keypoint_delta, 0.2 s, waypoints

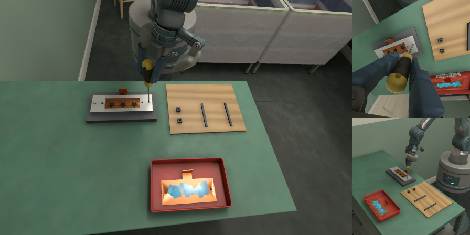R -27 425 400, -20 98 -8, 84 12 -53, 30. Base. Camera 604, 9 85 52, 99 -11 0

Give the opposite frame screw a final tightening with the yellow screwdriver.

R487502467542505536461497549 B500500500
